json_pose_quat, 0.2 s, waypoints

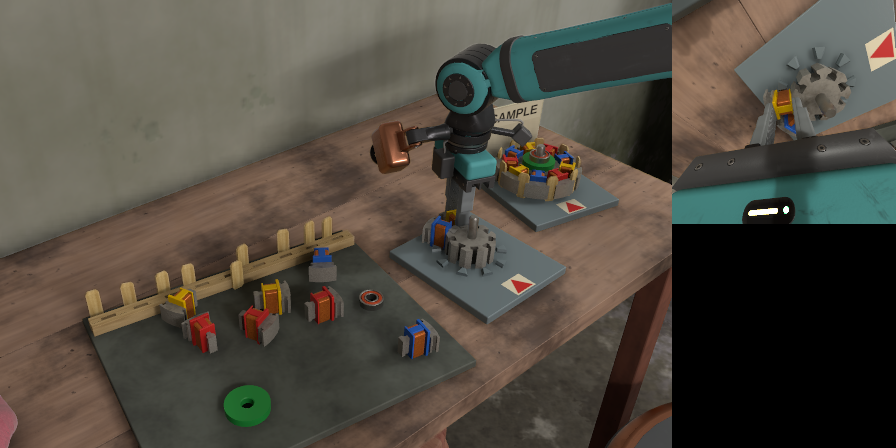R 414 -439 61, 0 0 -100, -7 100 0, 24. Camera 855 439 710, -22 -79 -57, -96 26 0
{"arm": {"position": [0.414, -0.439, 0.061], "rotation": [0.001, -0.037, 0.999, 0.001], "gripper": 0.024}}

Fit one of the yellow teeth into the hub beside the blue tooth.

{"arm": {"position": [0.414, -0.439, 0.054], "rotation": [0.001, -0.037, 0.999, -0.001], "gripper": 0.000}}
